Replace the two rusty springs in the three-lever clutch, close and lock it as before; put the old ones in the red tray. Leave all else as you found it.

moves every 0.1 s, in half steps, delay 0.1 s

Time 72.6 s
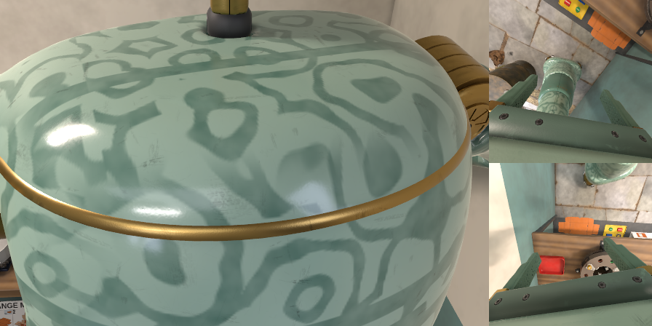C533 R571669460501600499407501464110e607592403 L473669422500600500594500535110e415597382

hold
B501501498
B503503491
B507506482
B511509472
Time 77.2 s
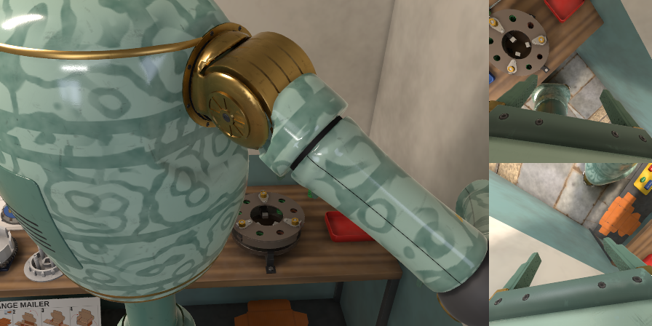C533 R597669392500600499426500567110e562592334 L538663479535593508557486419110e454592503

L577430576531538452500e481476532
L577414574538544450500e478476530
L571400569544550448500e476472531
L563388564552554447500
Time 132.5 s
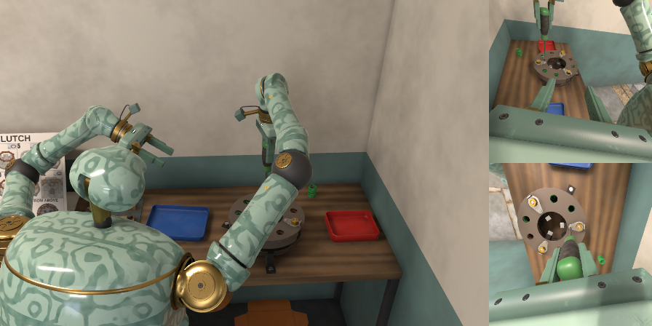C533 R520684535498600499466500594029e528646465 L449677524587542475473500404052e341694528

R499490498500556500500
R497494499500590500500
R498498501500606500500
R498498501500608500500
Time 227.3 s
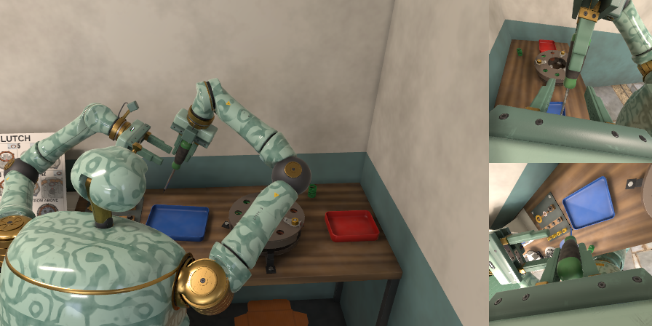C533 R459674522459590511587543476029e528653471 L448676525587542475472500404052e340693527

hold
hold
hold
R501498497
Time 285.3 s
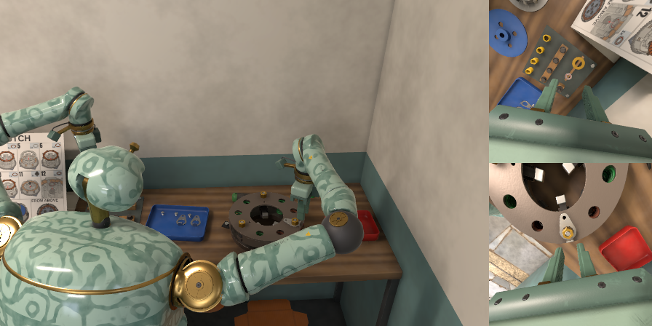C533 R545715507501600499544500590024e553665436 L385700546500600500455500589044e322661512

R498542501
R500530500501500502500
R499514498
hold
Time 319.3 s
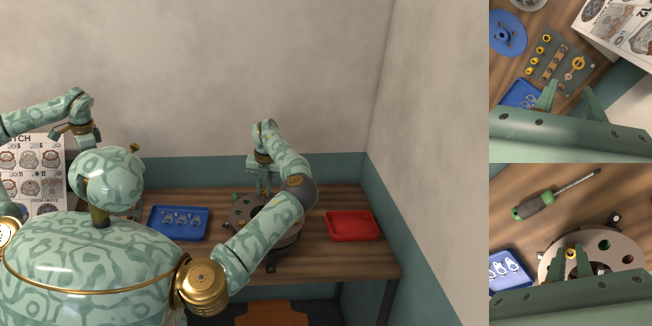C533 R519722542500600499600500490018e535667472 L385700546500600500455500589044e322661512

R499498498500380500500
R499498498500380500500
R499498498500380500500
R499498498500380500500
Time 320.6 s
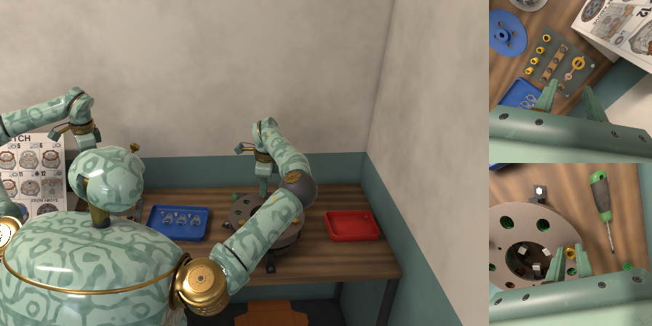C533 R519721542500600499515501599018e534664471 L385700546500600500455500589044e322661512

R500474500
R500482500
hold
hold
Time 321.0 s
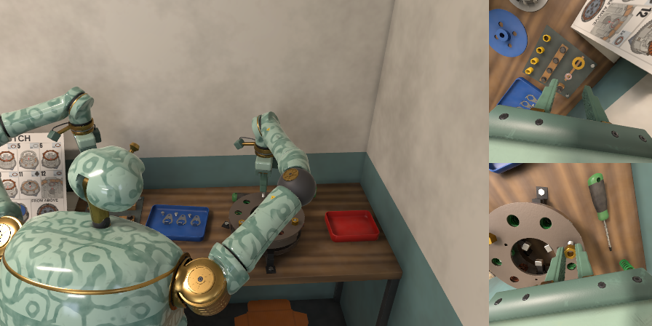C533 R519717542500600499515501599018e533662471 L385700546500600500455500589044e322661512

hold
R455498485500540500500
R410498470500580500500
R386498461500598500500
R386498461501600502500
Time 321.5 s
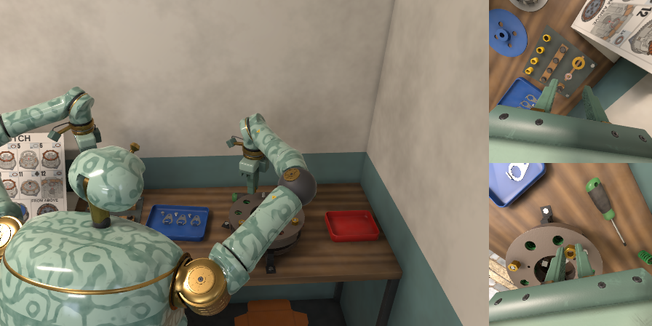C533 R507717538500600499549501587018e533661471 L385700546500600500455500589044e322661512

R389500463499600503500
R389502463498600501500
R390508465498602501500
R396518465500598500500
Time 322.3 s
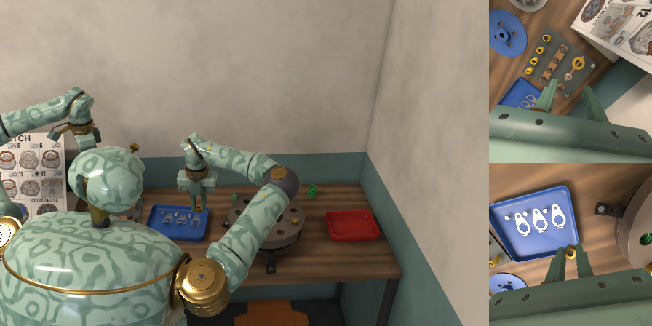C533 R468727525499600499600500493018e525666480 L385700546500600500455500589044e322661512

R478552490
R492518496
hold
hold
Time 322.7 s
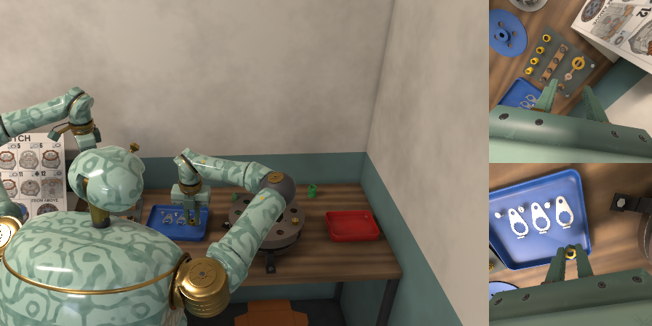C533 R464736523499600499600501493018e523673484 L385700546500600500455500589044e322661512

hold
hold
R499516498
R500534500
R500542500
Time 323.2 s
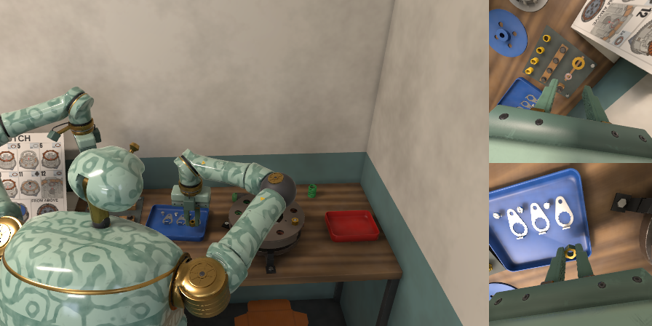C533 R464740523499600499600501493018e523675484 L384700546500600500455500589044e322661512

R500536500
R501524497
R501512497
R500506500
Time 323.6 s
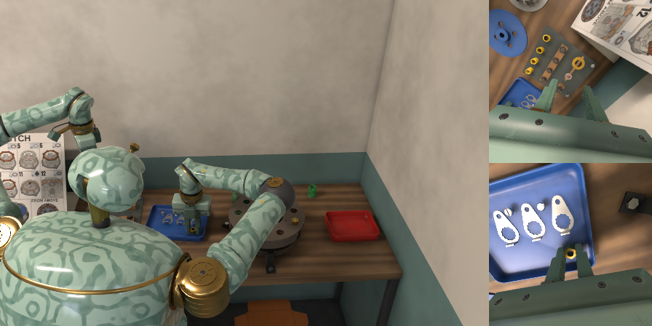C533 R464745523499600499600501493018e523678485 L385700546500600500455500589044e322661512

R500506500
hold
hold
R500498500
hold
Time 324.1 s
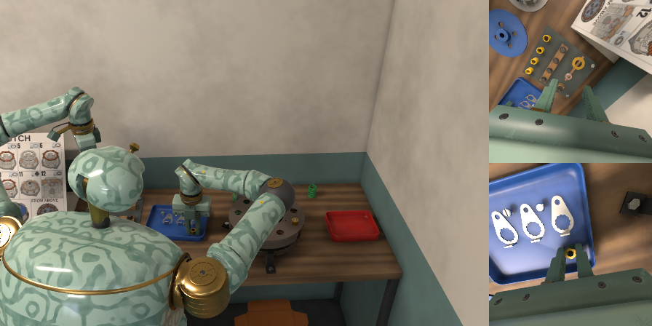C533 R464746523499600499600501493018e523679485 L384700546500600500455500589044e322661512

hold
hold
R499500498500500500512
hold
hold
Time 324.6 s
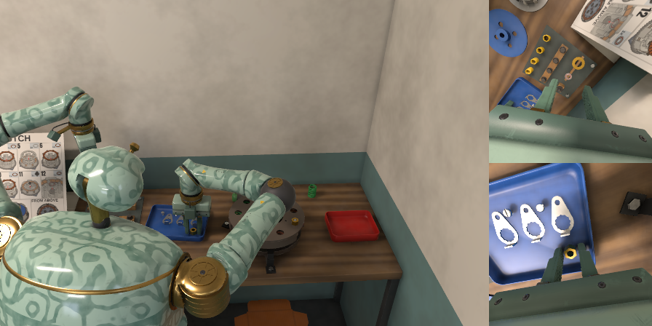C533 R464746524499600499600501493030e523679485 L385700546500600500455500589044e322661512

hold
R499496498
R499476498
R499446498
R499414498
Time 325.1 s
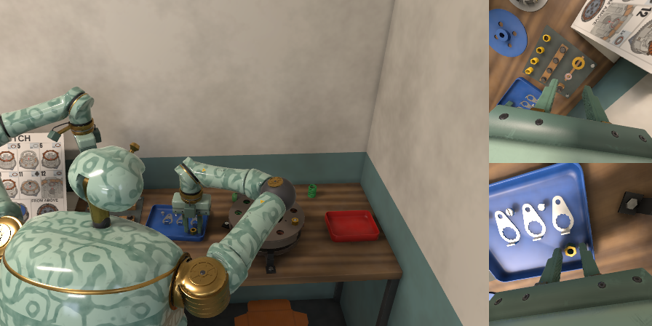C533 R464743523499600499600501493030e523678485 L385700546500600500455500589044e322661512

R501392497
R515392493499512498500
R531406486499528498500
R544432479500558500500
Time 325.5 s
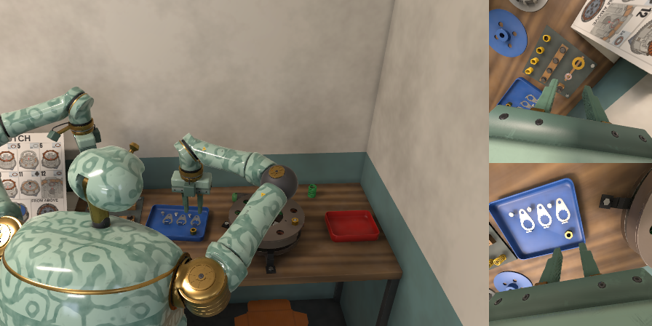C533 R466722523500600499599500487030e523666481 L384700546500600500455500589044e322661512

R553460474500588500500
R562482471498606501500
R569494467498612501500
R573498466499614498500
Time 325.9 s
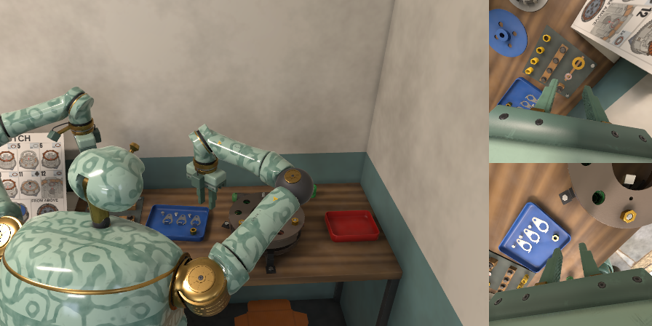C533 R478714518499600499572500431030e532663473 L384700546500600500455500589044e322661512

R575500465499614498500
R574498463497614499500
R572500464498612501500
R562510469499594498500
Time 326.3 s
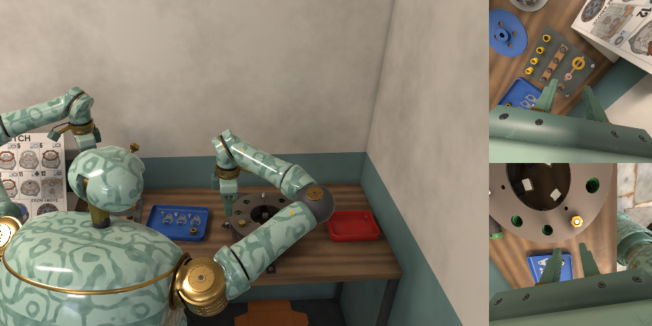C533 R493714510499600499498499400030e543667462 L385700546500600500455500589044e322661512

R546522479499568498500
R523520488499540498500
R509510495
hold
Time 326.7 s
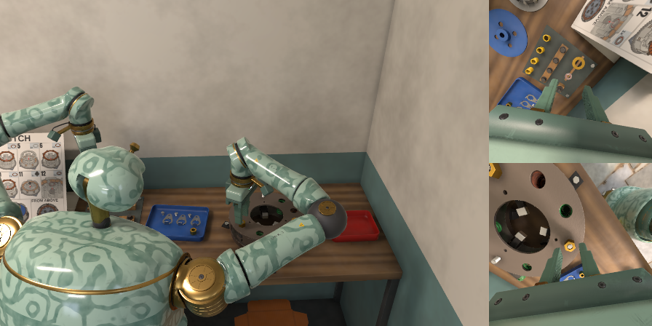C533 R501718507500600499456499410030e549671454 L385700546500600500455500589044e322661512

hold
R499508498
R499518498
R500524500
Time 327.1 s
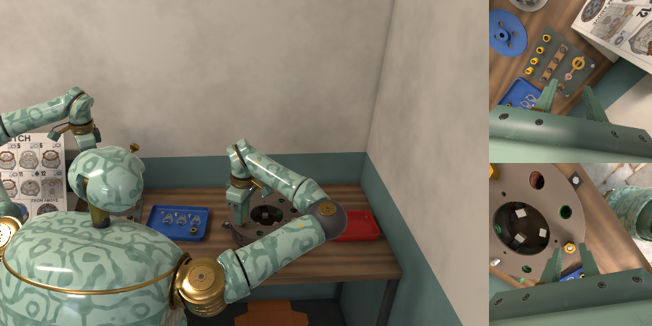C533 R501719507500600499456499410030e549672454 L385700546500600500455500589044e322661512

R500522500
R499514498
hold
hold
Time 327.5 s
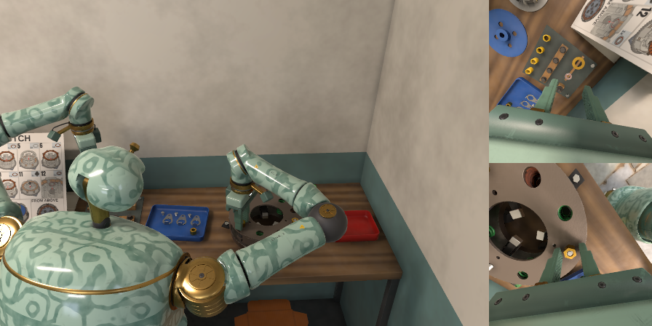C533 R501723507500600499456499410030e550674454 L385700546500600500455500589044e322661512

hold
R500500500500498500470
R500500500500490500500
R499498498500452500500
R499498498500410500500e500484494
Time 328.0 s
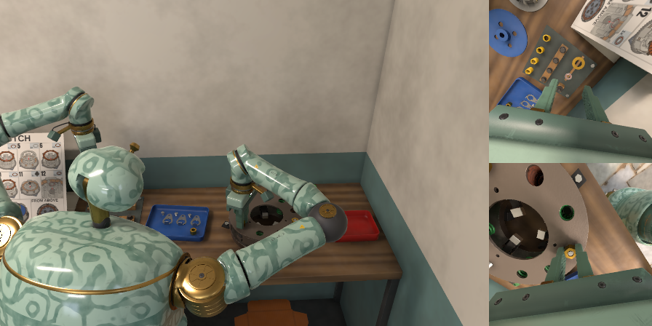C533 R502723507500600499462499408018e550674454 L385700546500600500455500589044e322661512

R499498498500388500500
R499498498500382500500
R499498498500382500500
R499498498500384500500
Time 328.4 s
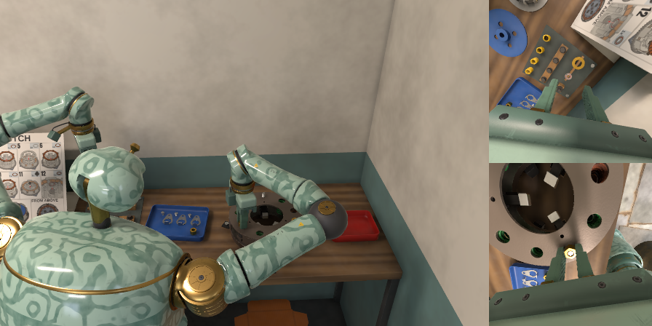C533 R502723507500600499540499408018e549671453 L385700546500600500455500589044e322661512

R499498498500384500500
R499498498500382500500
R499498498500382500500e498486494
R501498497500384500500
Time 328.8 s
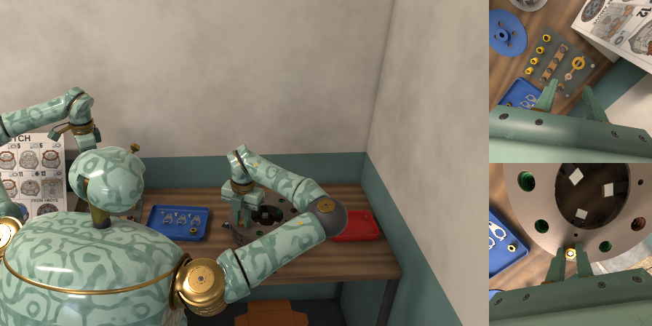C533 R502723507500600499595500469018e549669453 L385700546500600500455500589044e322661512

R501498497500384500500
R501498497500384500500
R501498497500384500500
R501498497500382500500
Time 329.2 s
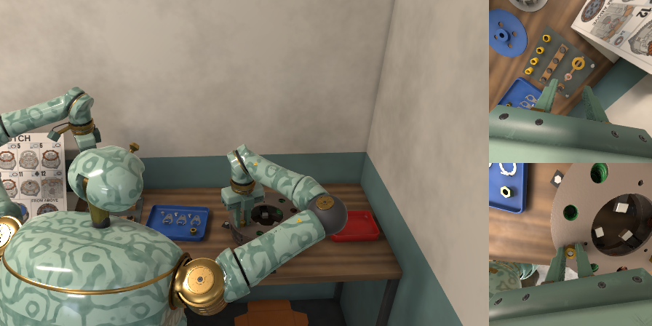C533 R501723507499600499587501550018e548667452 L384700546500600500455500589044e322661512

R501498497500382500500e495484497
R501498497500384500500
R501498497500384500500
R501498497500384500500
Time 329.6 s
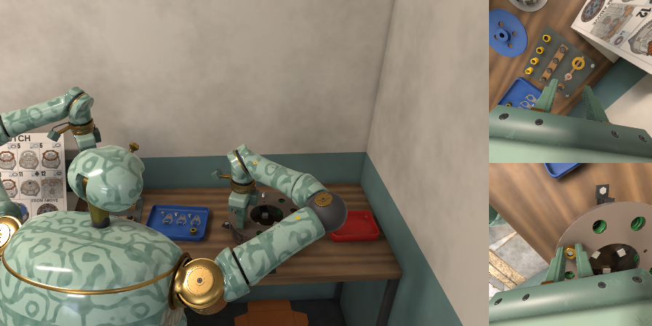C533 R501723507499600499510501600018e548664452 L384700546500600500455500589044e322661512

R501498497500384500500
R501498497500384500500
R501498497500382500500
R501498497500386500500
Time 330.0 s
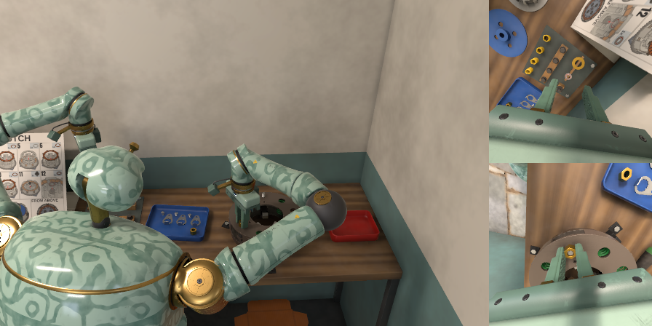C533 R501723507499600499440501580018e547663451 L384700546500600500455500589044e322661512

R501498497500400500500
R501498497500418500512e498488494
R501498497500450500500
R499498498500488500500
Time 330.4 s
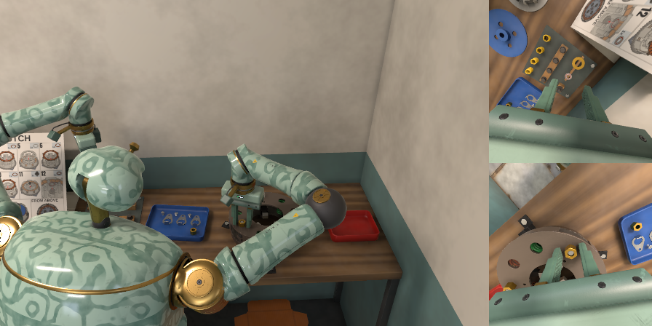C533 R502723507499600499403500526030e547661451 L385700546500600500455500589044e322661512

R500500500500546500500
R500500500500596500500
R499498498500620500500
R499498498500624500500
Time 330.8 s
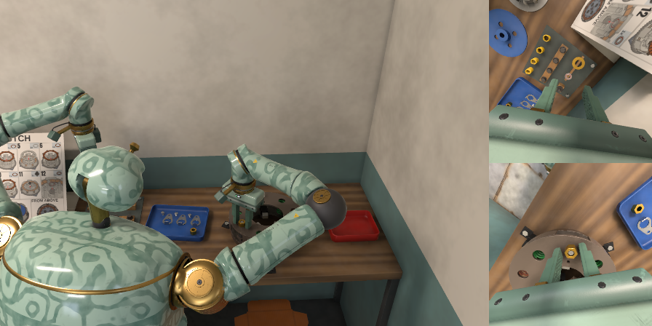C533 R502723507499600499422500563030e547662451 L385700546500600500455500589044e322661512

R500498500502624499500
R500500500499624498500
R499500498500624500500e499502503
R499500498500624500500
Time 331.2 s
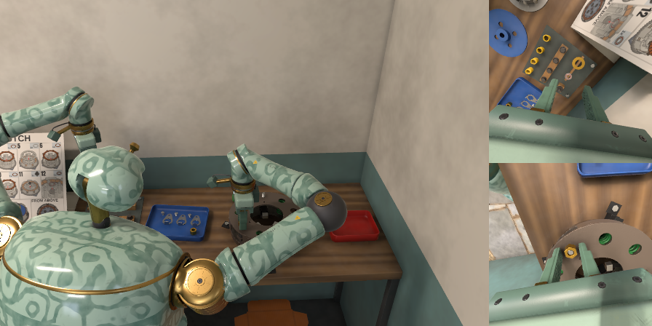C533 R502723507500600498500502600030e547664452 L385700546500600500455500589044e322661512

R499498498500624500500
R499498498500624500500
R500498500502624499500
R499500498502624499500
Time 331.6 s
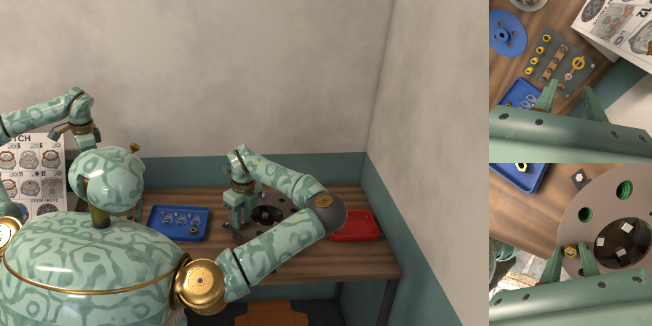C533 R502723507499600499578501562030e548665452 L385700546500600500455500589044e322661512

R499500498500624500500
R499500498500624500500
R500498500500624500500e501508504
R500498500500624500500
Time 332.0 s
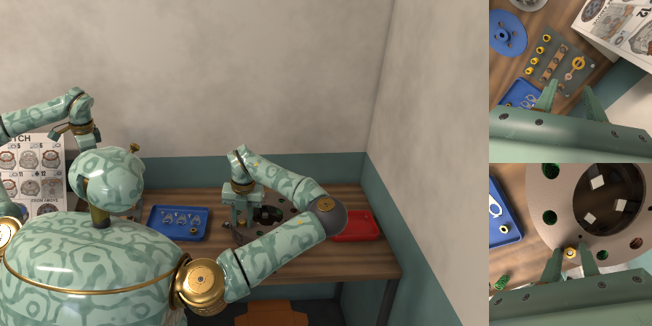C533 R502723507500600499597500478030e549668452 L385700546500600500455500589044e322661512

R499498498500624500500
R499500498500624500500
R500500500500624500500e503510501
R499500498500624500500
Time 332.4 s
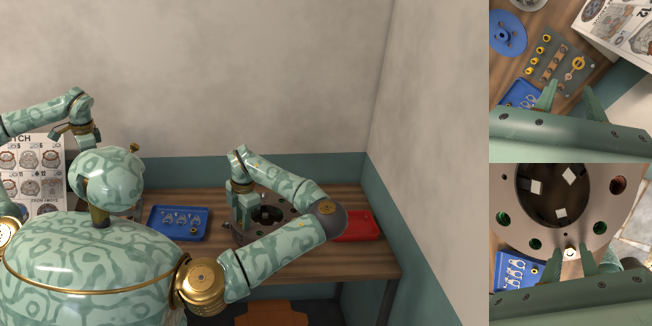C533 R502723507499600499533499406030e549671453 L385700546500600500455500589044e322661512

R499498498500624500500
R499500498500624500500
R500500500500624500500
R499500498500616500500e499508504
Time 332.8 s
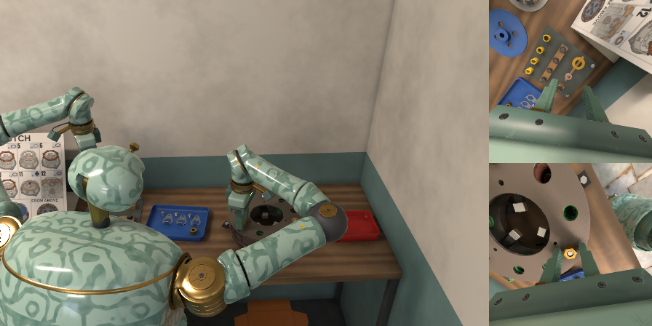C533 R502723507500600499457499410030e550673453 L385700546500600500455500589044e322661512

R499498498500574500500
R499498498500530500500
hold
hold
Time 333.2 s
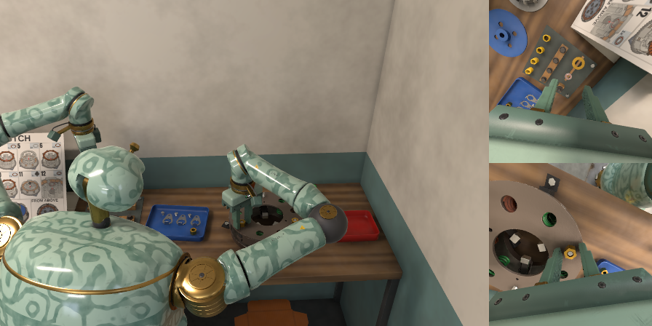C533 R502723507500600499422499438030e550674454 L385700546500600500455500589044e322661512

R500498500500498500470
R500498500500490500500
R499500498500452500500
R497500499500410500500
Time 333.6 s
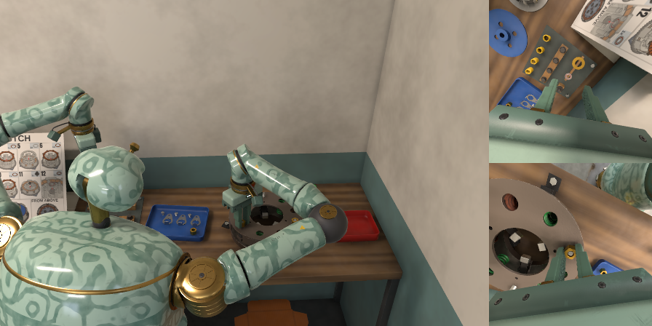C533 R502723507500600499426499433018e550674454 L385700546500600500455500589044e322661512

R497500499500388500500
R497500499500382500500
R499500498500380500500
R499500498500382500500
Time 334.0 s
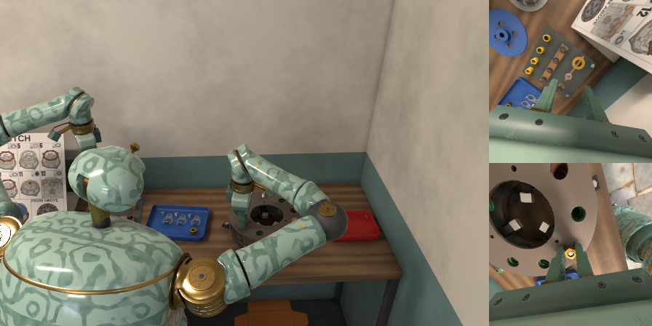C533 R502723507500600499496499400018e549672453 L385700546500600500455500589044e322661512

R499500496500382500500
R499500496500382500500e497482497
R499500496500382500500
R499500496500382500500
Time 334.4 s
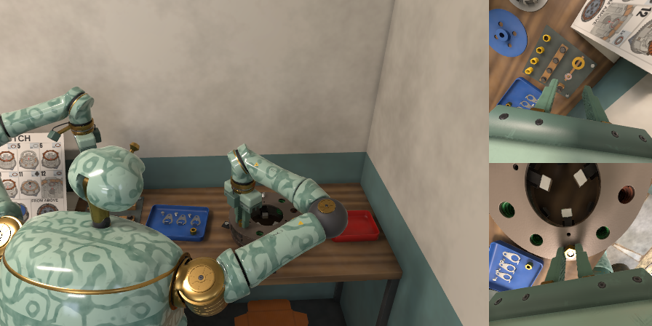C533 R502723507499600499573500431018e549670453 L385700546500600500455500589044e322661512

R499500496500382500500
R499500496500384500500
R501500496500384500500
R501500496500382500500
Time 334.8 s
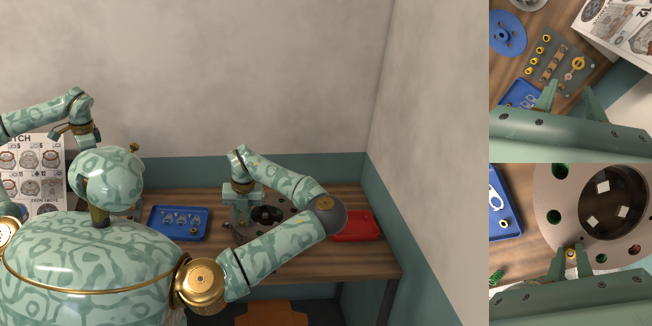C533 R501723507499600499600501509018e548667452 L384700546500600500455500589044e322661512

R501500496500382500500
R501500496500382500500e495484497
R501500496500382500500
R503500495500384500500
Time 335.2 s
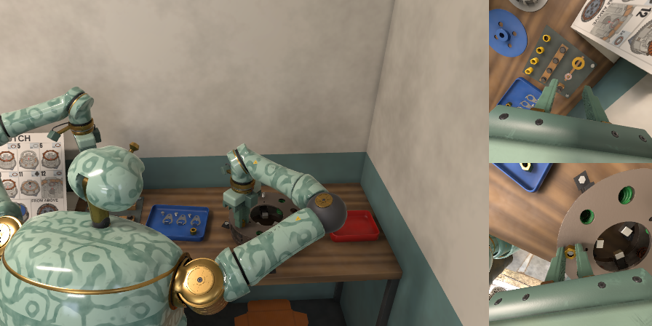C533 R501723507499600499559501581018e548665452 L384700546500600500455500589044e322661512

R503500497500384500500
R503500497500382500500
R503500497500382500500
R503500497500384500500
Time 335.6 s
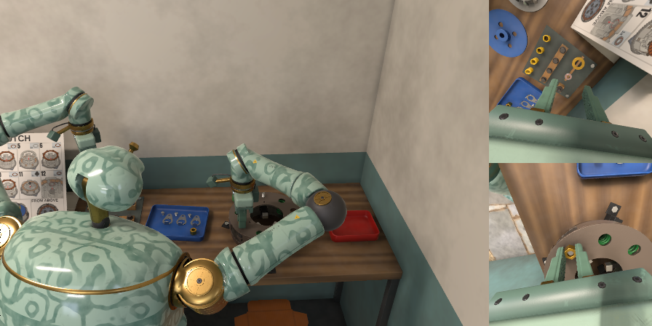C533 R501723507499600499478501598018e547663452 L384700546500600500455500589044e322661512

R503500497500384500500
R502500499500386500500
R502500499500398500500e495486497
R502500499500418500512
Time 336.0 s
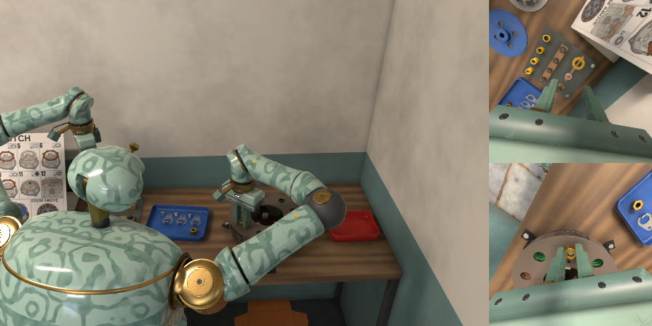C533 R501723507499600499414500550018e547662451 L385700546500600500455500589044e322661512

R502500499500450500500
R502498499500488500500
R499498498500546500500
R499498498502596499500
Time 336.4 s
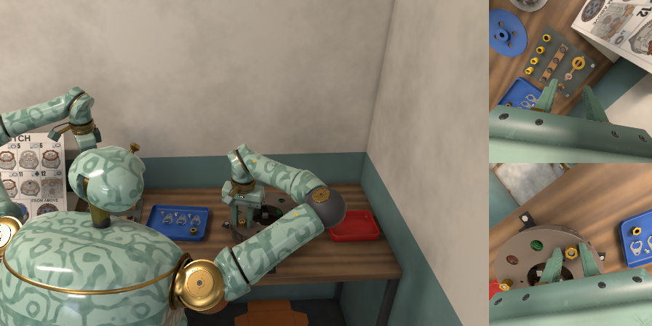C533 R502723507499600498404500527030e546661451 L385700546500600500455500589044e322661512

R499500498502620499500
R499500498500624500500
R499498498500624500500
R500498500500624500500
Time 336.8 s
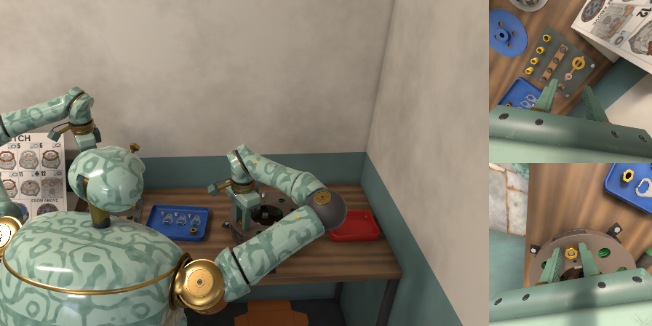C533 R501723507500600499457501590030e547662451 L385700546500600500455500589044e322661512

R500500500500624500500e501504502
R499500498500624500500
R499498498502624499500
R499498498502624499500
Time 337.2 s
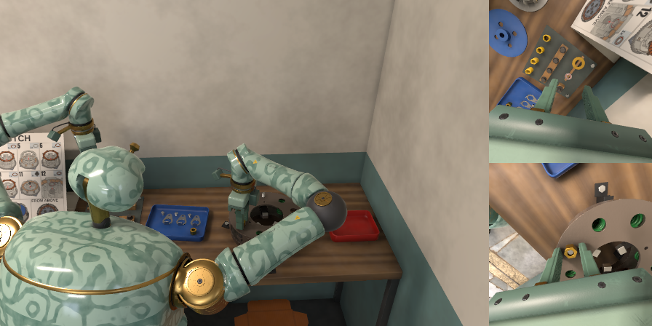C533 R501723507500600498543502590030e547664452 L385700546500600500455500589044e322661512

R500500500500624500500
R500500500500624500500
R500498500500624500500
R499498498500624500500e502504499
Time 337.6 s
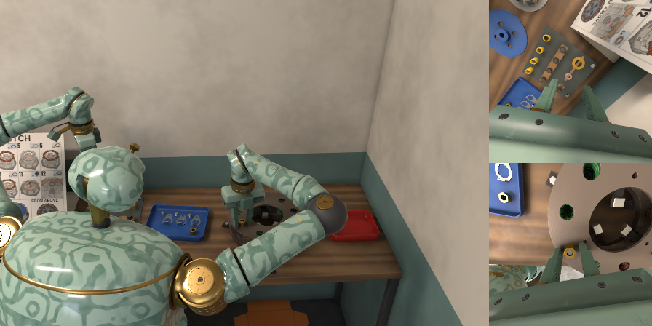C533 R502723507500600499599501511030e548667452 L385700546500600500455500589044e322661512

R499500498500624500500
R499500498500624500500
R499500498500624500500
R500498500500624500500
